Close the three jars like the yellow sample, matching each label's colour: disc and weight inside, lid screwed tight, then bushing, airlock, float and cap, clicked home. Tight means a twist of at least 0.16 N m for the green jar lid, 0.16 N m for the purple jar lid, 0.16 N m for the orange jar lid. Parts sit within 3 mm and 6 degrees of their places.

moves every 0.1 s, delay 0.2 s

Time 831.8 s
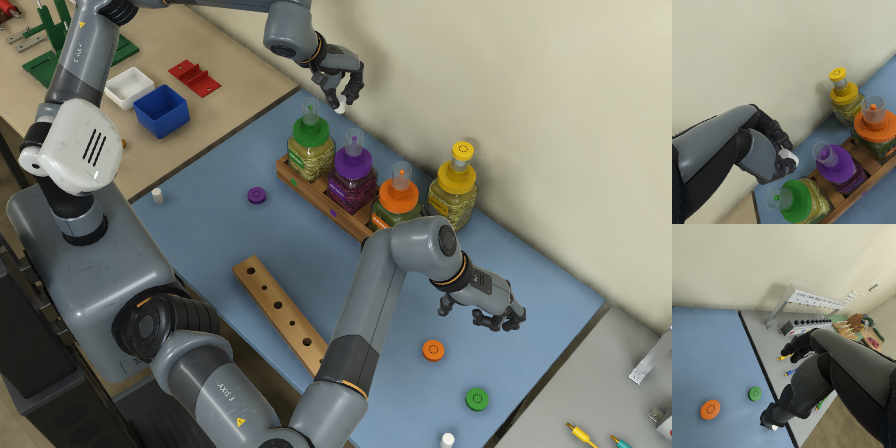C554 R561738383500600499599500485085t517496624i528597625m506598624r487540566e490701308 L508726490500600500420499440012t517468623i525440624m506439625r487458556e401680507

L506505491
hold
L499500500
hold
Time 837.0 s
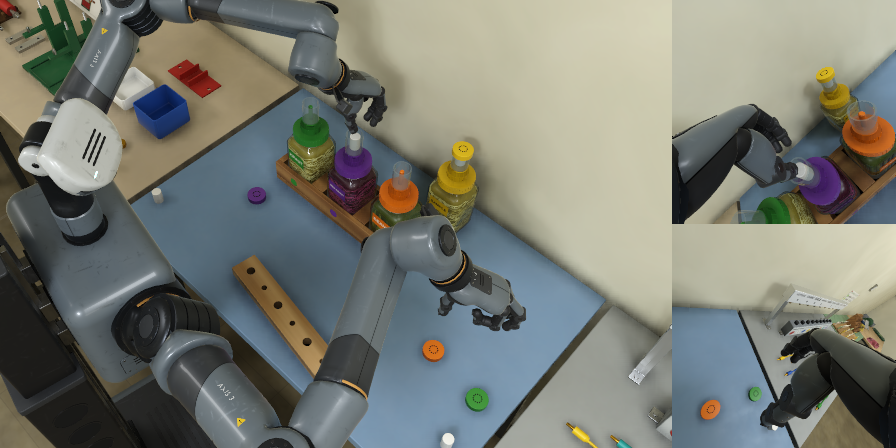C554 R561738383500600499599500484085t517496624i528597625m506598624r487540566e490701308 L516737487500600500420500440025t517475624i525433625m506433624r487460566e412683505

R494520478500517500500t500511500i499488500m500488500 L473481516500491500500
R494528477500517500500t500511500i499487500m500488500 L462487523500490500500
R495532478500517500500t500510500i499489500m500488500 L456494527500490500500
R495535480499517500500t500509500i499489500m500490500 L455499528500491501500
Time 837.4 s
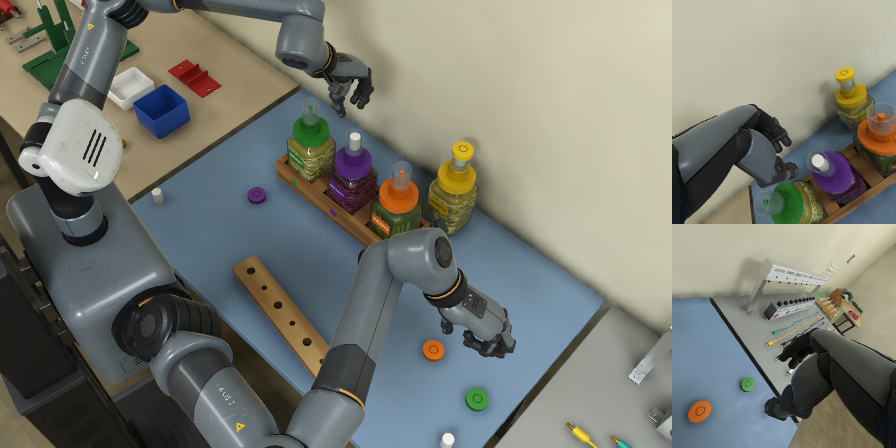C554 R559745375500600500591500459056t517510624i527583625m506582625r487540566e489703306 L508728492500600500427500431025t517475624i525433625m506433624r487460566e406680505

R496537480499518500500t500508500i500495500m500495500 L455502528500491501500
R496537481500517500500t500503500i500496500m500497500 L455504528500490501500e457505506
R496537482500517500500t500503500 L455505528500490501500
R496537482500517500500i500498500m500498500 L454506527500490501500
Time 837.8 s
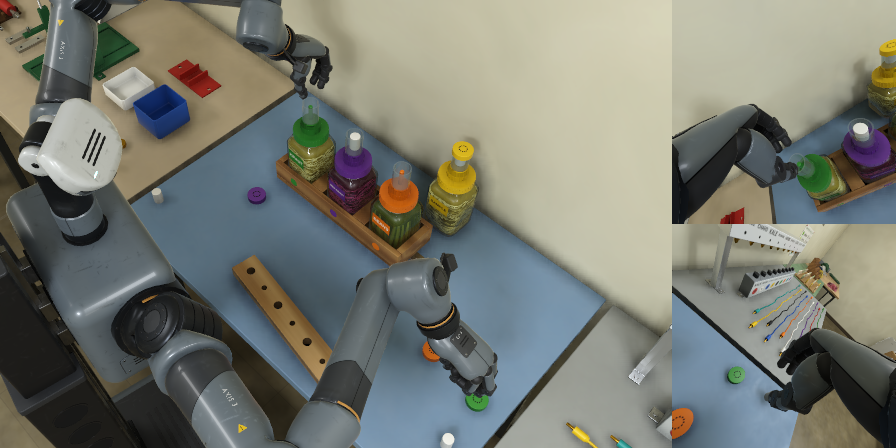C554 R557762365500600500576500435034t517521624i526572625m506571625r487540566e487705304 L486729506501600500440500420025t517475624i525433625m506433624r487460566e383681510

R496537482499517500500t500508498i500495499m500496499r500500498 L454507528500490500500
R496534484499517500500t500501500i500500499m500501500r500500501 L455508528500490501500
R497529486500517499500i500501500m500501500r500500501 L456508528500490501500
R497522489500517499500 L455508527500490501500
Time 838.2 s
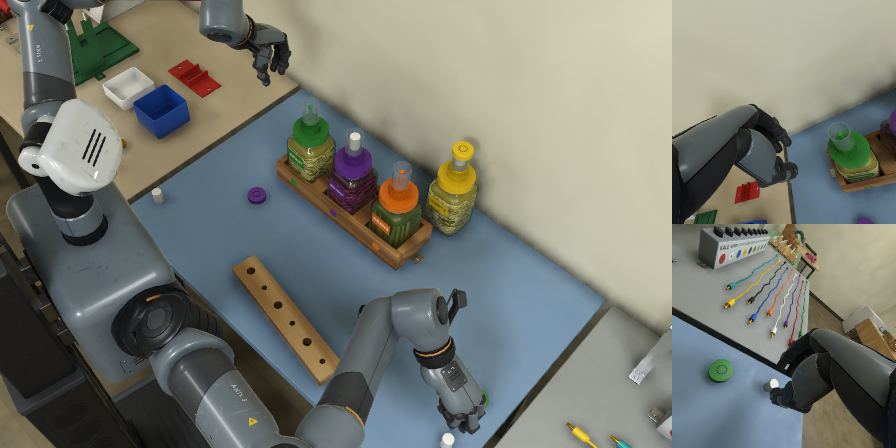C554 R555777358499600500559500419026t517526623i525568624m506568624r487540566e489705306 L468731516501600500451500413025t517475624i525433625m506433624r487460566e369686511

R498514492500516500500 L455508527500491501500
R499507496500509500500 L455508527500491501500
R500502499500503500500 L456508527500490500500
L457507526500490500500
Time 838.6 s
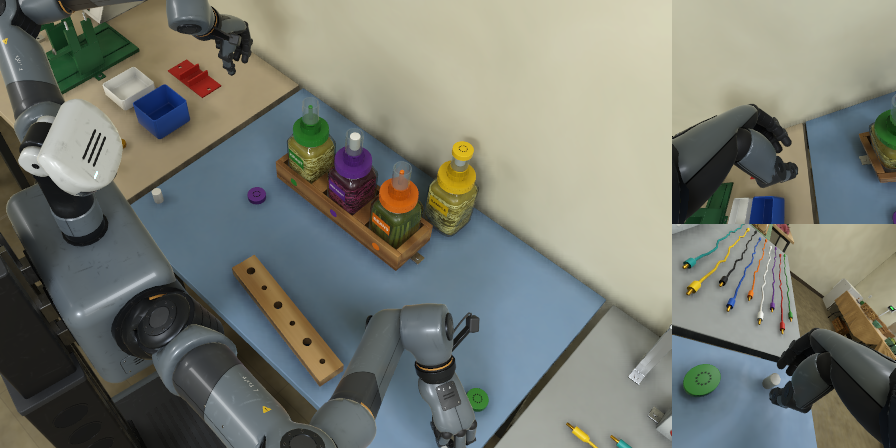C554 R554785353500600500538500407030t517523624i526570624m506570624r487540567e493703309 L448734528500600500464500407025t517475624i525433625m506433624r487460566e351695509

L460507524500490501500
R500499500 L469505519501490501500
L479503513500491500500e492510495
L490501507500494500500
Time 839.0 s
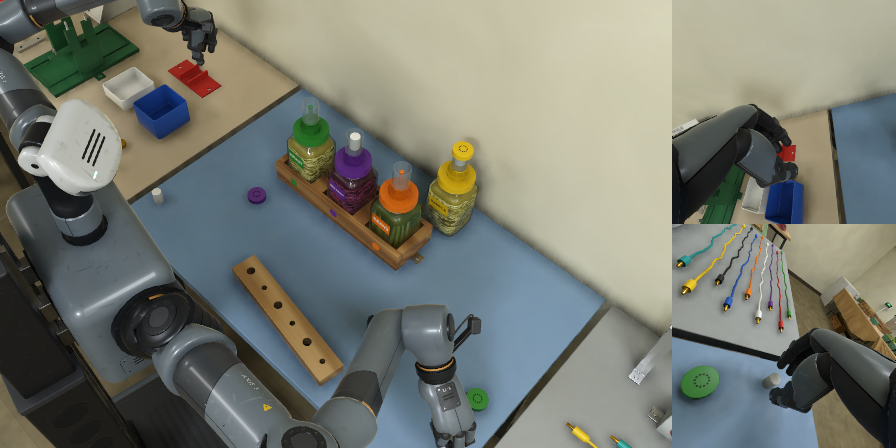C554 R554785353500600500537500407030t517523624i526570624m506570624r487540567e494703310 L429738540501600500480500402025t517475624i525433625m506433624r487460566e336704501

hold
L500501500500500501500
hold
R500501499t500502500i500498500m500498500
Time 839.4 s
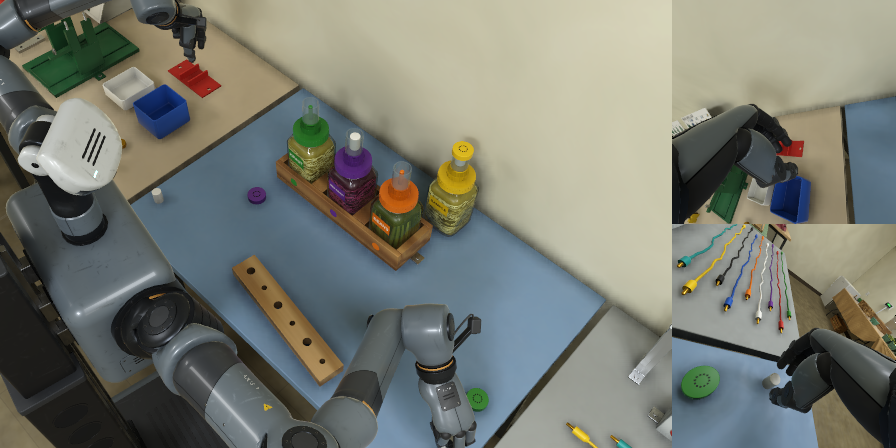C554 R554785353500600500537500407030t517523624i526570624m506570624r487540567e494703310 L426738542501600500485500401025t517475624i525433625m506433624r487460566e335706501

R502507497t500505499i500499500m500499500r500500499
R503514495t500503500i500499500m500499500r500500499
R503516496t500505500i500496500m500496500r500500501
R502513498r500500501
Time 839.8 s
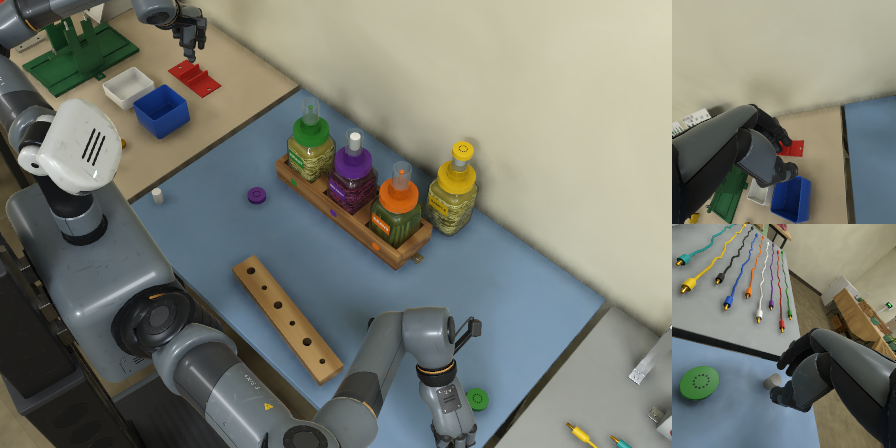C554 R555789352500600500537500407025t517527623i526569624m506569624r487540566e494703310 L426738542500600500485500401025t517475624i525433625m506433624r487460566e335706501

R501508499t500504500i500495500m500496500
R500504500t500504500i500495500m500496500
Rt500504500i500495500m500496500
Rt500499500i500495500m500501500e500504498
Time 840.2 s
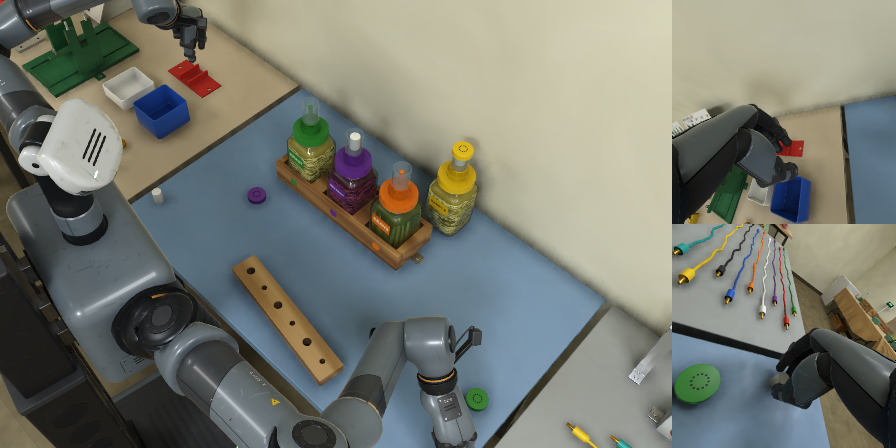C554 R555793351500600500537500407017t517530624i525564625m506564624r487540567e496703311 L426738542500600500485500401025t517475624i525433625m506433624r487460566e335706501

Rt500499500i500497500m500501500
Rt500505498i500499499m500498499r500500499
R500499500t501511497i500499499m500495499r500500497
R499497500t500507498i500500499m500497499
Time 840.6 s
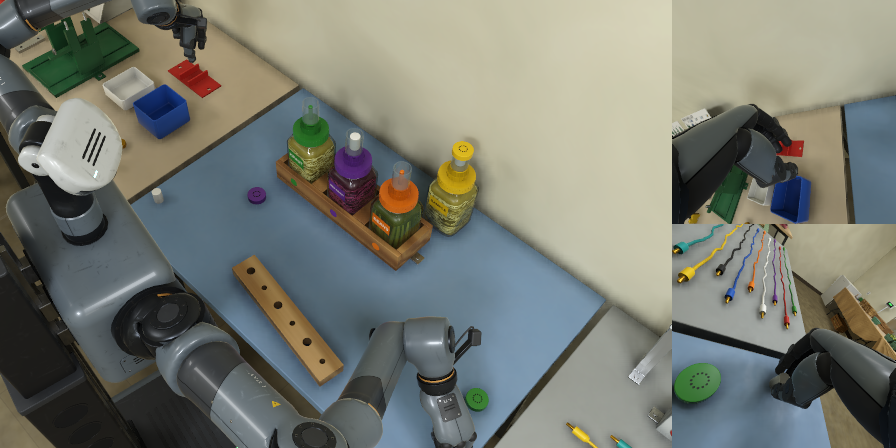C554 R555793351500600500537500407015t517530624i525560625m506564625r487540567e496704311 L426738542500600500485500401025t517475624i525433625m506433624r487460566e335706501

R499493501500498500500i500498499m500497499r500500497
R499488503500494500500t500506499i500497499m500496498r500500497
R498481512500488500500m500495498r500500497
R497476521500484500500r500500497
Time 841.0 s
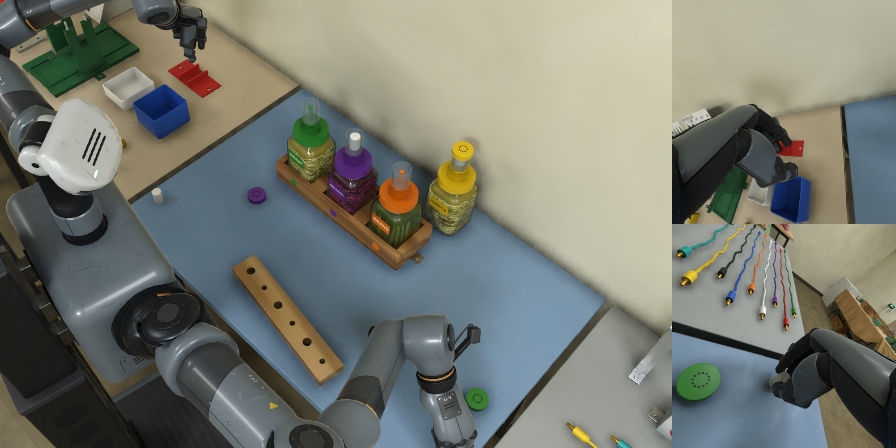C554 R555791352500600500539500408013t517533623i525561624m506563625r487540564e495704310 L426738542500600500485500401025t517475624i525433625m506433624r487460566e335706501

R496478522500486500500t501507498r500500497
R497484519500490500500
R498492511500495500500t501508498r500501498
Ri500497499r500501498 L500499500
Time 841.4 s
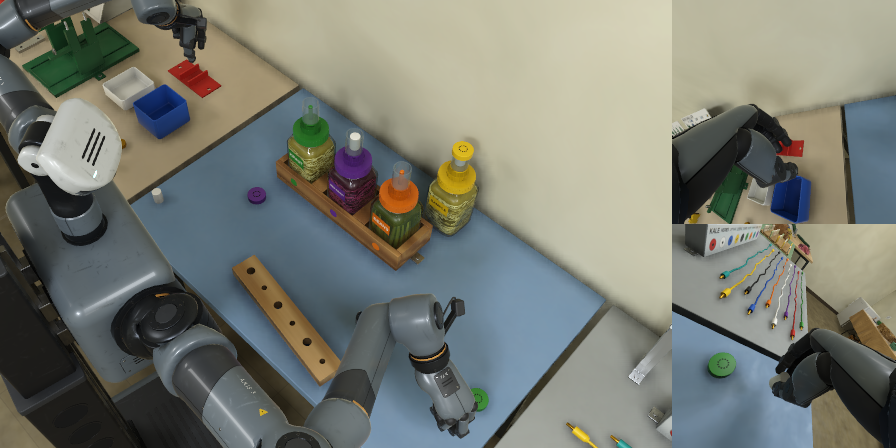C554 R553781360500600500557500418012t517533623i525560624m506563624r487540560e492703308 L426738542500600500485500401025t517475624i525433625m506433624r487460566e335706501

R500500500
Rt500508498r500501499
R500499501500498500500m500495498r500501499
R499497509500492500500i500496499r500501499
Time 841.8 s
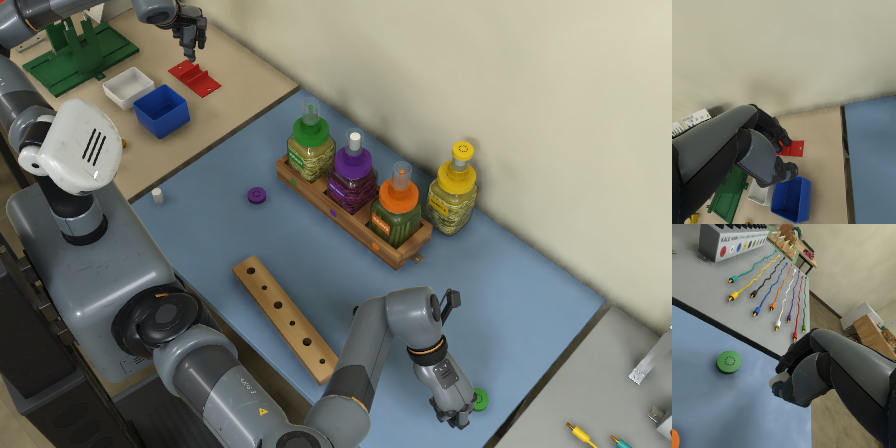C554 R553780361500600500559500419012t517533623i525560624m506563624r487541558e493703309 L426738542500600500485500401025t517475624i525433625m506433624r487460566e335706501

R497493518500485500500r500501499
R494486530500482501500t500509497
R493479540500481500500
R492474545500481500500t501509497m500494498
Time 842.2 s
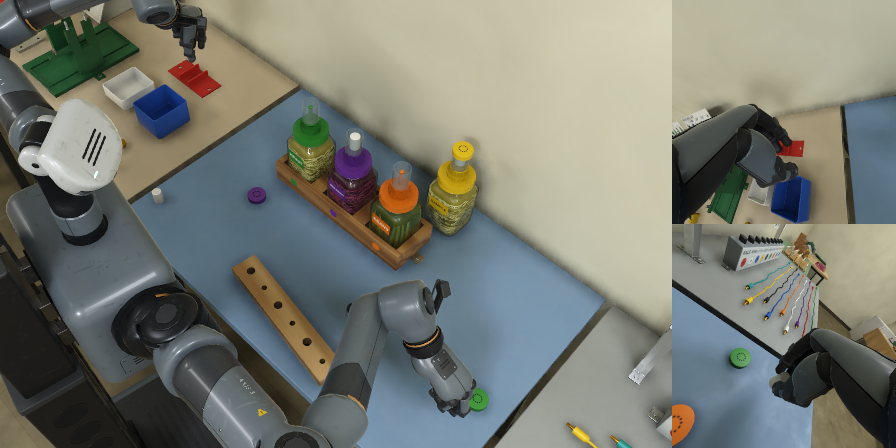C554 R552778367500600500571500429012t517533623i525560624m506563624r486543556e492703308 L426738542500600500485500401025t517475624i525433625m506433624r487460566e335706501

R492472546501481500500
R492471545501481500500
R493469545500481500500
R492469544500482501500
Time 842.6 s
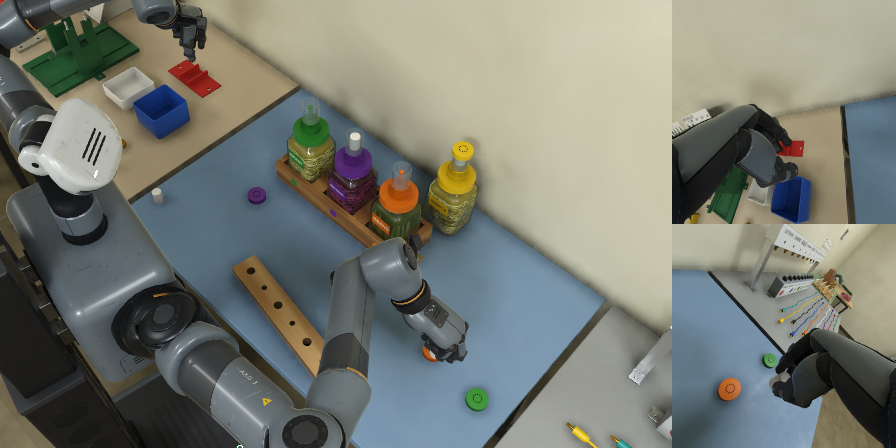C554 R549767387500600500588500453012t517533623i525560624m506563624r486543556e496701313 L426738542500600500485500401025t517475624i525433625m506433624r487460566e335706501

R492469544501482501500e510487519
R493469544501481500500e508484520
R492469544500481500500e509485522
R492469545500481500500
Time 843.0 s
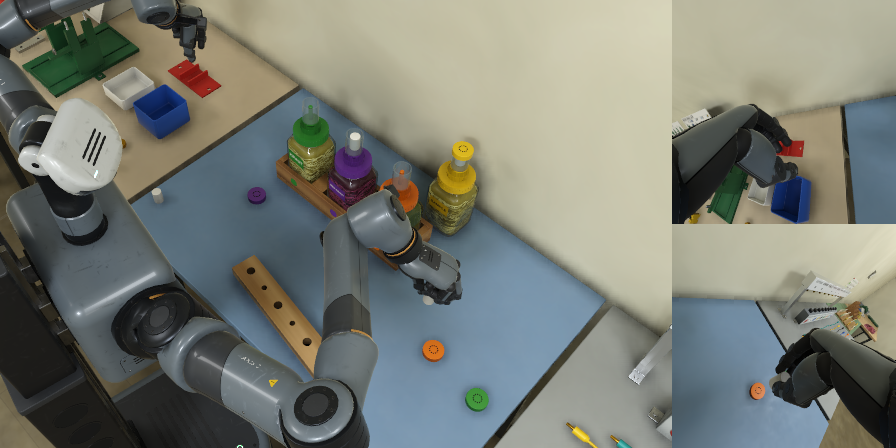C554 R545751408500600500599500483012t517533623i525560624m506563624r486543556e502694323 L426738542500600500485500401025t517475624i525433625m506433624r487460566e335706501

R492471546501481500500
R492473546501481500500
R492475547501481500500
R491478549501482500500e506487531
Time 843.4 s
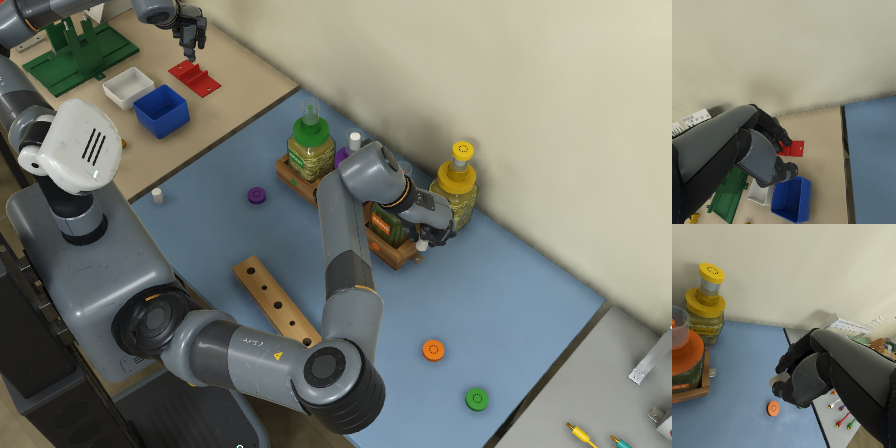C554 R542740426500600499600500508012t517533623i525560624m506563624r486543556e505690331 L426738542500600500485500401025t517475624i525433625m506433624r487460566e335706501

R491481550501482500500e505488533
R491486550500481500500e505492533
R492492547500481500500e505496532
R494497537501482500500
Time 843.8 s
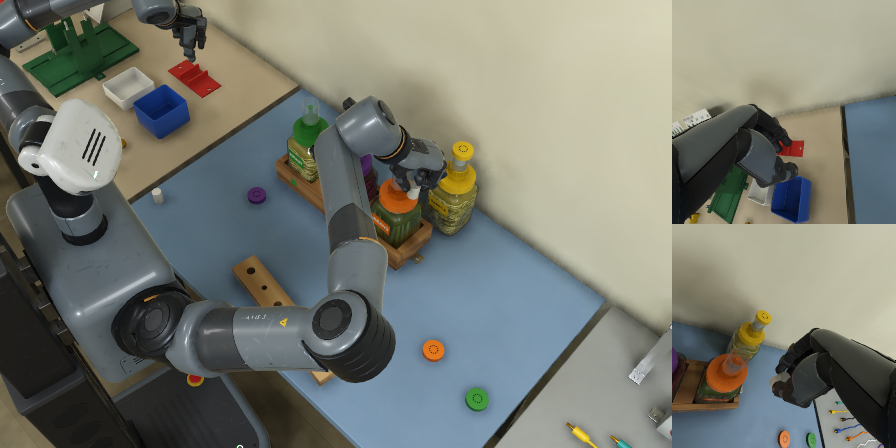C554 R538731447500600499593500536012t517533623i525560624m506563624r486543556e508685345 L426738542500600500485500401025t517475624i525433625m506433624r487460566e335706501

R496500525501483500500
R498501511501489500500
R500500502
hold
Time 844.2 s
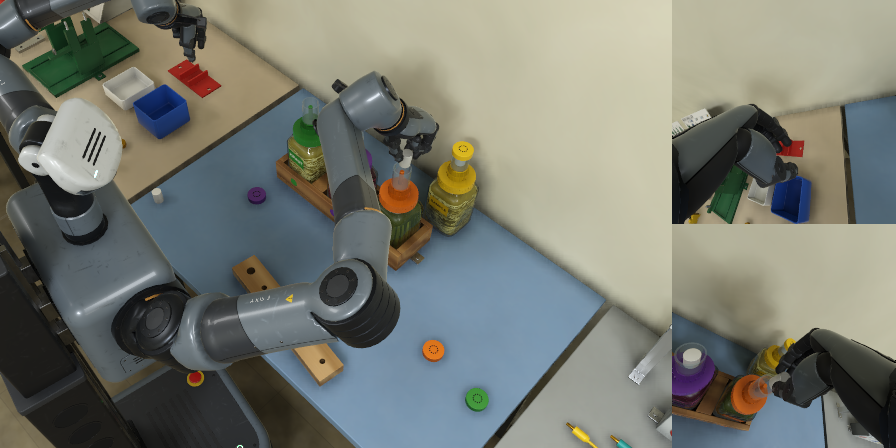C554 R535730462500600499581501559012t517533623i525560624m506563624r486543556e510684356 L426738542500600500485500401025t517475624i525433625m506433624r487460566e335706501

hold
R499503500
R499506500
R499509500
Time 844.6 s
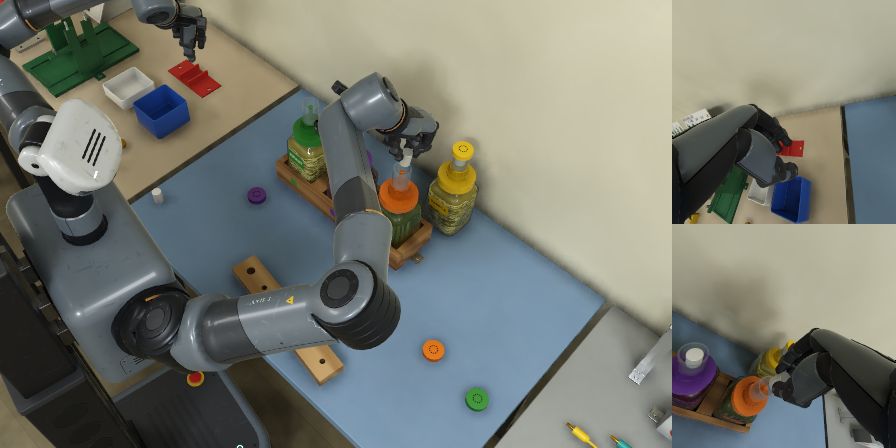C554 R535729462500600500580500560012t517533623i525560624m506563624r486543556e510685356 L426738542500600500485500401025t517475624i525433625m506433624r487460566e335706501

R499511500
R500512500
R500511500
R500509500
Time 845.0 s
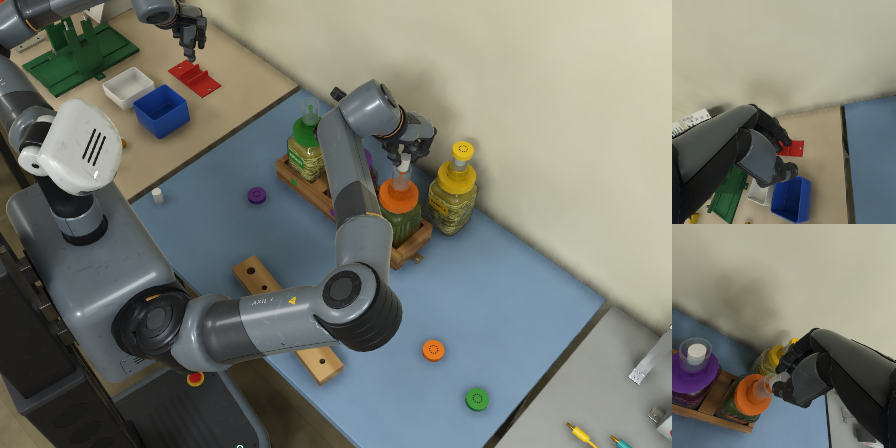C554 R535734462500600500580500560012t517533623i525560624m506563624r486543556e511686356 L426738542500600500485500401025t517475624i525433625m506433624r487460566e335706501

R500506500t500506498i500497499m500495498
R500503500t500502500i500499500m500498500
Rt500499500i500501500m500501500
Rt500499500i500502500
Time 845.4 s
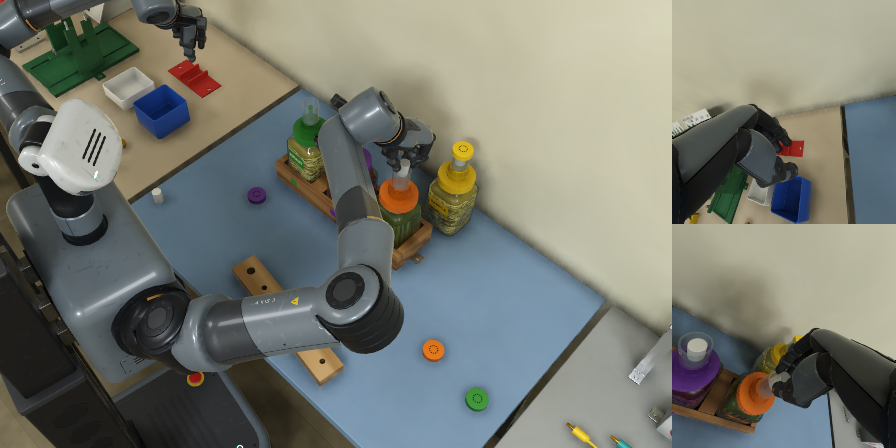C554 R535737462500600500580500560013t517532623i525560624m506563625r486543556e512687356 L426738542500600500485500401025t517475624i525433625m506433624r487460566e335706501

Rt500499500i500502500m500502500
Rt500498500i500503500m500503500
Rt500497500i500503500m500504500
R500500500500499500500t500497500i500503500m500502500r500499502
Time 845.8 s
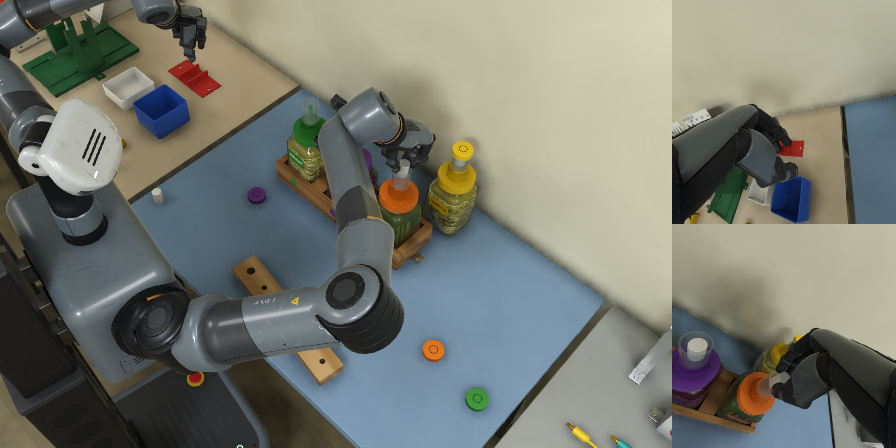C554 R535737462500600500580500560016t517531623i525562624m506565625r486543556e512687356 L426738542500600500485500401025t517475624i525433625m506433624r487460566e335706501

Rt500497500i500503500r500498506
Rr500497507
Rr500498506
Rt500499500r500500504
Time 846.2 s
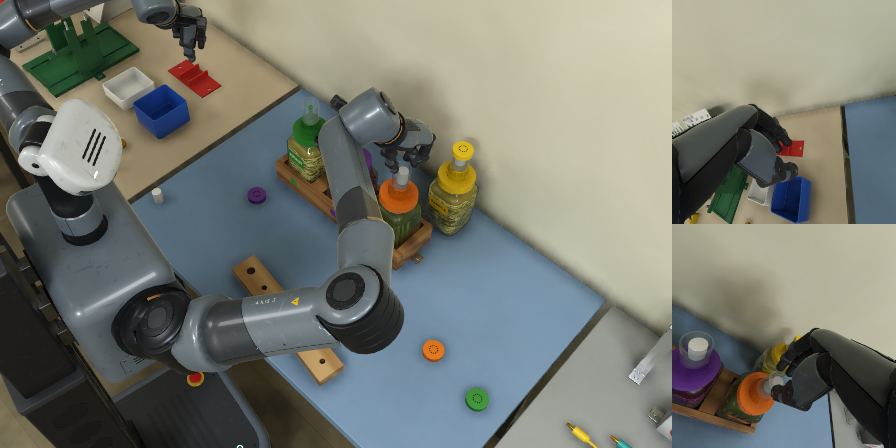C554 R535737462500600500580500560023t517527623i525566624m506568625r487541562e512687356 L426738542500600500485500401025t517475624i525433625m506433624r487460566e335706501

Rr500500503
Ri500501500
hold
R504498501
R509497504
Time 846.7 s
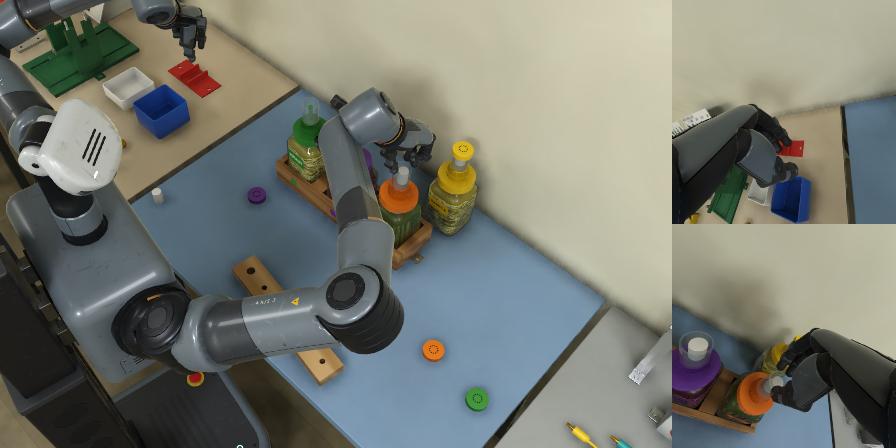C554 R535737462500600500580500560025t517526623i525567624m506568625r487540566e512687356 L426738542500600500485500401025t517475624i525433625m506433624r487460566e335706501

R512498506
R512499506e500498507
R509502504
R503505501
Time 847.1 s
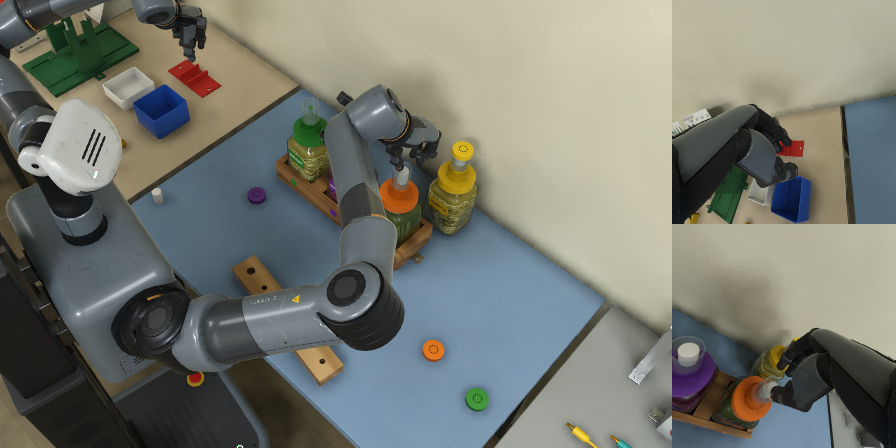C554 R538736464500600500580500560025t517526623i525568624m506568625r487540566e512688357 L426738542500600500485500401025t517475624i525433625m506433624r487460566e335706501

R500506500
R500505500
R500504500
hold
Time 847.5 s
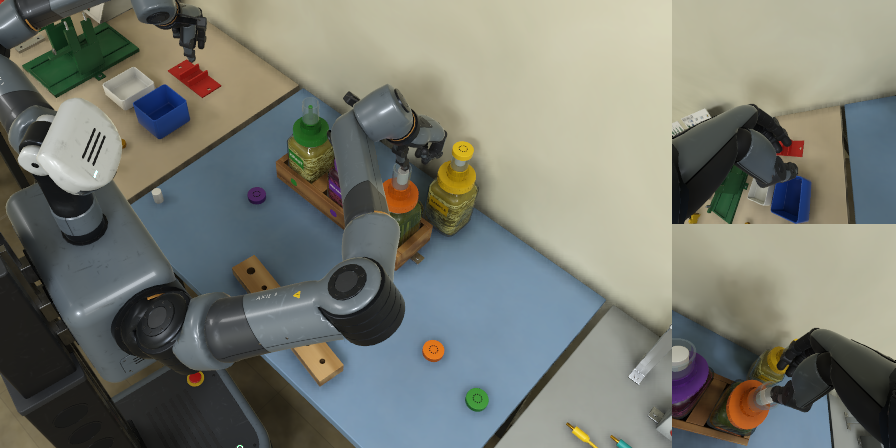C554 R540738465500600500580500560025t517526623i525568624m506568625r487540566e512688359 L426738542500600500485500401025t517475624i525433625m506433624r487460566e335706501

hold
R499502500
R498502500
R497502500t500499501
hold
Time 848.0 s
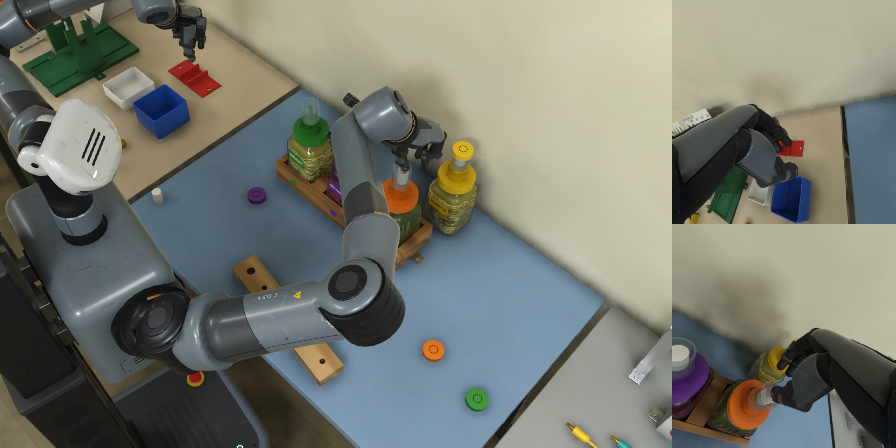C554 R540739465500600500580500560024t517527623i525568624m506568625r487540566e512688359 L426738542500600500485500401025t517475624i525433625m506433624r487460566e335706501

R499502500t501498501
hold
hold
R500501500t501497500
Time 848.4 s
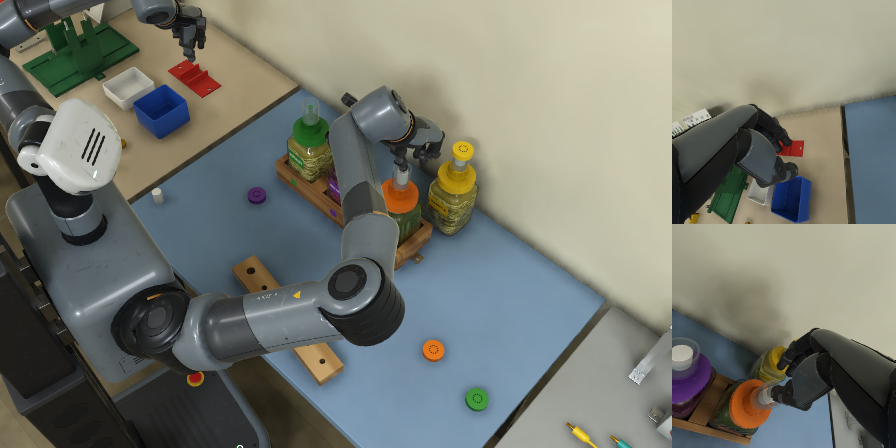C554 R539739465500600500580500560024t516527624i525568624m506568625r487540566e512688359 L426738542500600500485500401025t517475624i525433625m506433624r487460566e335706501

R500498500
R500496500t500498500
R500493500t499500500
Rt499501500
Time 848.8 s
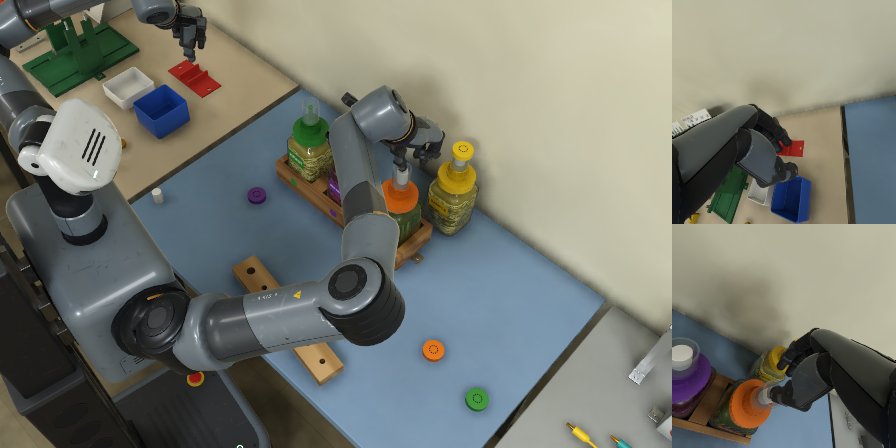C554 R539738465500600499580500560026t517525624i525568624m506568625r487540566e512688359 L426738542500600500485500401025t517475624i525433625m506433624r487460566e335706501

hold
R500499500t500501500
hold
hold
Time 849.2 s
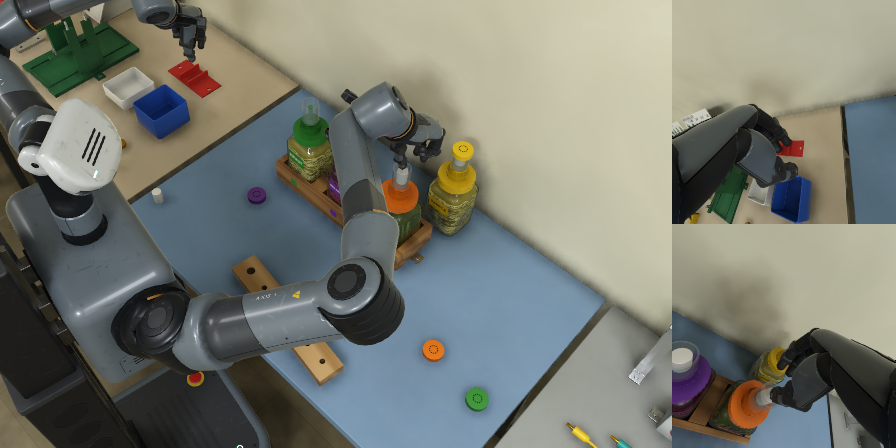C554 R539737465500600500580500560026t517525624i525568624m506568625r487540566e512687359 L426738542500600500485500401025t517475624i525433625m506433624r487460566e335706501

hold
R500492498500503500500 L497501493500492500500t500502500i500497500m500497501
R501484493500506500500 L494503484500484500500
R505482480500509500500 L491508475500481500500m500498500
R508485465500511500500 L488513468500481500500
R511490454500512500500e492498466 L487520464500481500500
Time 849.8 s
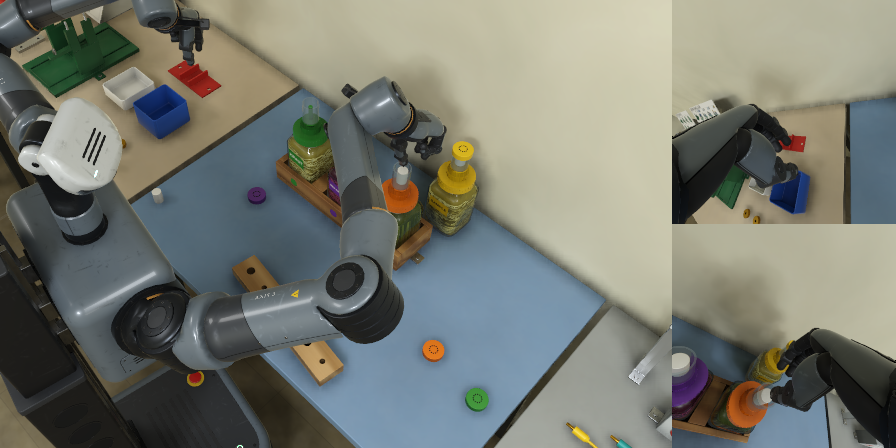C554 R539733464500600500582500557026t517526624i525568624m506568625r487540566e512686358 L425739539500600500497500400029t517476624i526430625m506431625r487460566e336705501

R513495449500512500500e491500462 L487525464500481500500
R514500448499512500500e491505462 L488530466500481501500
R514503448499512500500e490508463 L488533467499481501500
R514505448499512501500e488510463 L489534468499481500500
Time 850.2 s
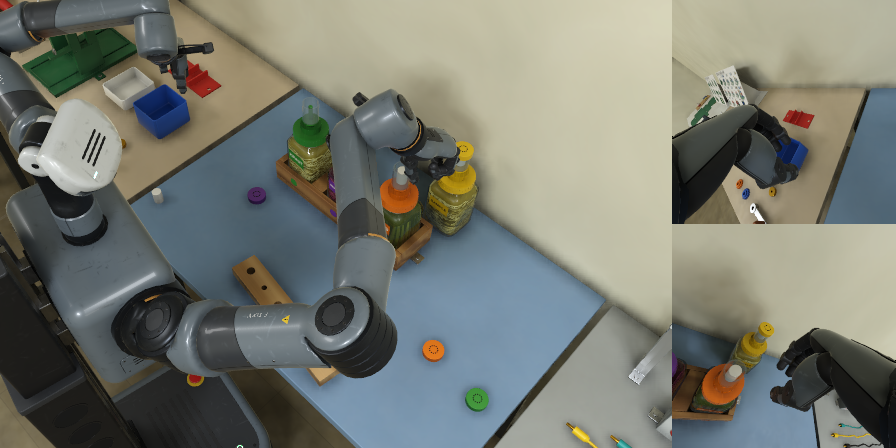C554 R544728446500600500591500541026t517526624i525568624m506568625r487540566e509686344 L419747524501600501526500403030t517477624i526430625m506430624r487460566e336705502

R513505449500512500500 L489532470499481500500
R510505458500510500500 L491526476499485500500
R508505468499507500500 L493521482499488500500
R507505473499506500500 L494519484499490500500
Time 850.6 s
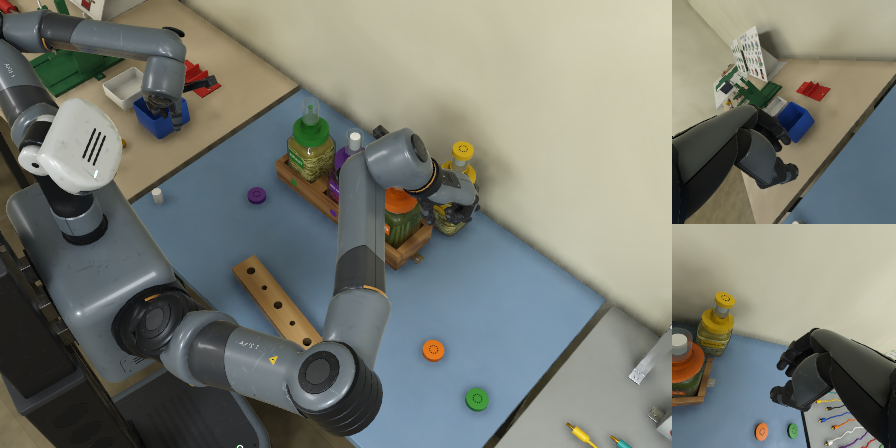C554 R550730423500600500597500524026t517526624i525568624m506568625r487540566e503690328 L414761510500600500552500415030t517477624i526430625m506430624r487460566e341702505

R507505474499507500500 L495519484499490500500
R507505473499507500500 L495518483499490500500e520485505
R507505471500507500500 L494518482499490500500e524476502
R507505470500507500500 L492519480500488500500e530467501
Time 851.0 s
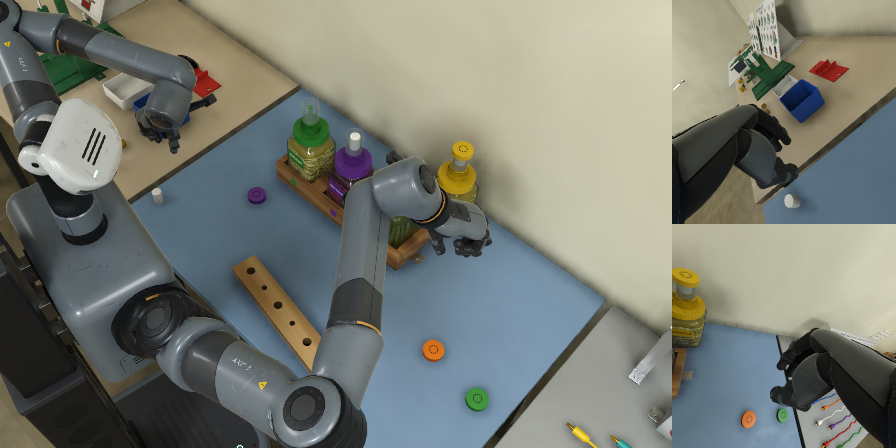C554 R553732410500600500599500514026t517526624i525568624m506568625r487540566e499694320 L412770502500600500566500425030t517477624i526430625m506430624r487460566e348700509

R508507466500508501500 L489523478500485501500e539467501
R511509459500510501500 L490524475500483501500e544475504
R511509461499512500500 L491521476499481500500e537488504
R508507471499512500500 L492515481499481500500e520503507
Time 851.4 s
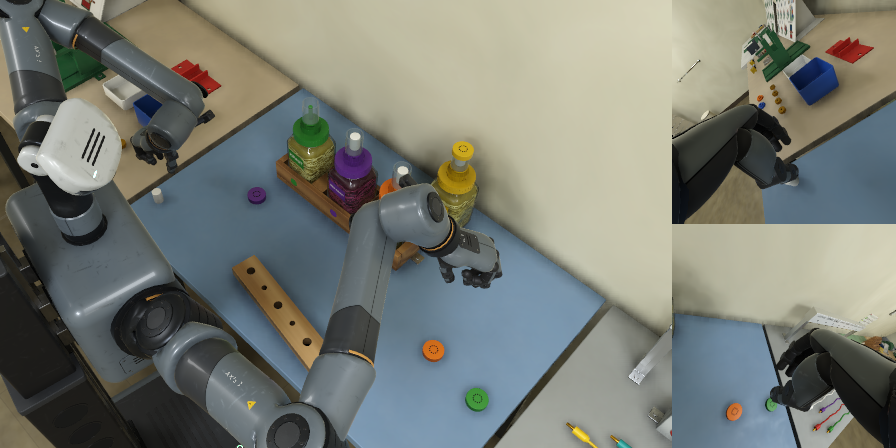C554 R557735397500600500600500502026t517526624i525568624m506568625r487540566e494697313 L408779494500600501578500437030t517477624i526430625m506430624r487460566e361688510

R503504484500509500500 L494509489499486500500e506510507
R500501495 L497503496
hold
L501500500500500500500
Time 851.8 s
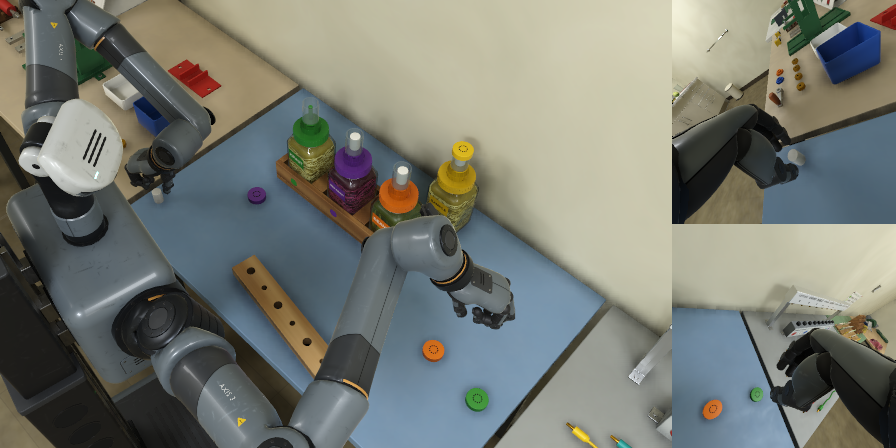C554 R561738384499600500599501486026t517526624i525568624m506568625r487540566e490700308 L405786486500600501591501459030t517477624i526430625m506430624r487460566e372687513

L501500500
L500500500t500498500i500501500
L498504502t500496499m500501500
L496510505t500492498i500503499m500503499r500500499e494511505
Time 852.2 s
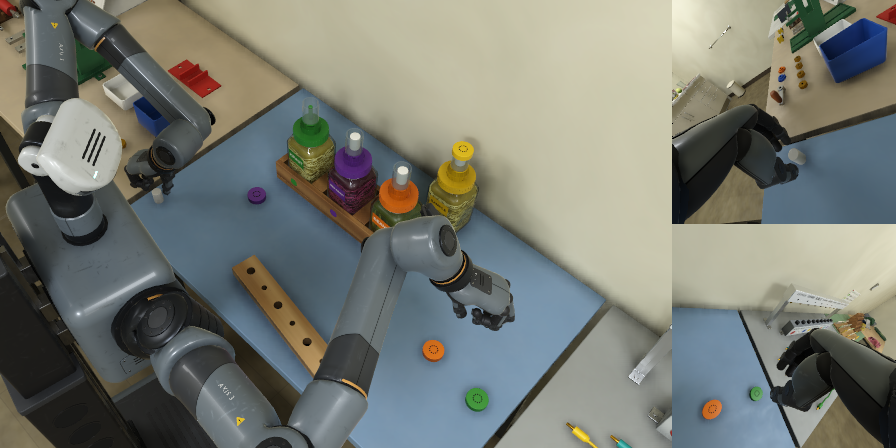C554 R561738383499600500599501485026t517526624i525568624m506568625r487540566e490700308 L405786486500600501592500460030t517477624i526430625m506430624r487460566e372687513

L496513505t500495500i500505500m500505500r500500501e495514506
R500500500 L498513503e501510506
L499510501t500499501i500504501m500504501r500500501e503507505
L500505500t500497500i500505500m500505500e501505503
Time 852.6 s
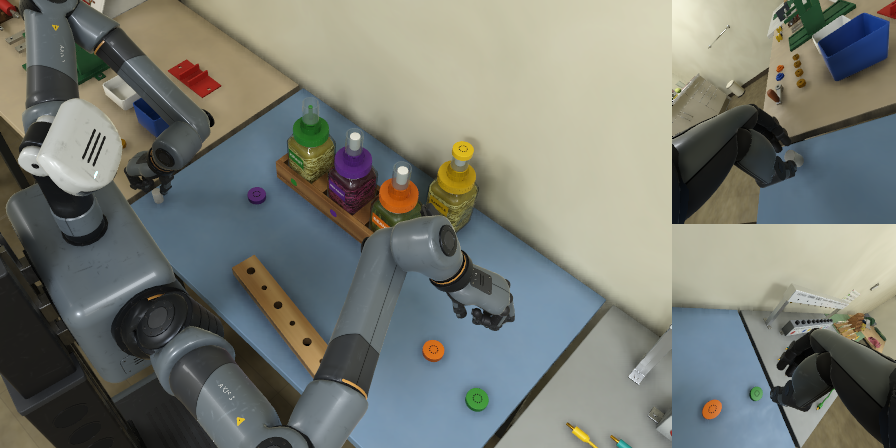C554 R560738383500600500599500485026t517526624i525568624m506568625r487540566e490700308 L404789487500600500592500460021t517470623i525433624m506433624r487460566e371691514

Lt500496500i499506500m500505500e498504502
L500500500500499500500t500500499i499507500m500501500
Lt500497499i500502499m500501499r500500499e496505502
Lt501492497i500502498m500503498r500500498
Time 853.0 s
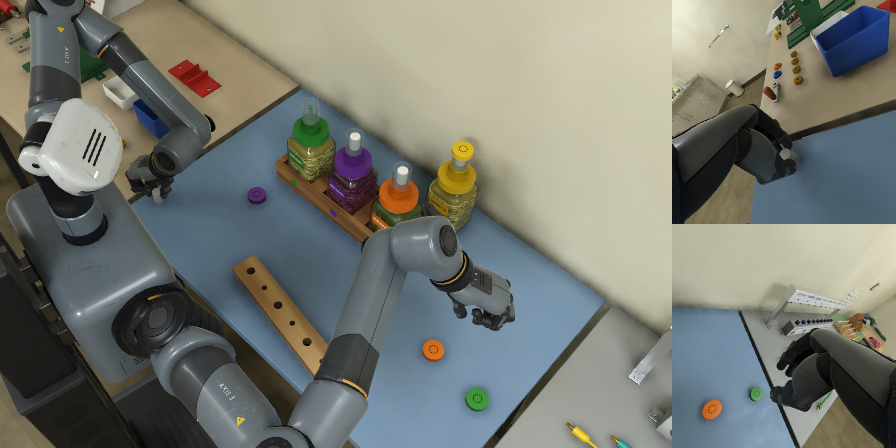C554 R561738383499600500599501485026t517526624i525568624m506568625r487540566e490700308 L404792487500600500591500459015t517469624i525438625m506438625r487460567e371693516

Lt501488497i500502498m500504498r500500497
L500499500t501492498m500503499r500500497e495504501
L500494500500502500500r500500497
L501488500500504500500i500504499r500500497
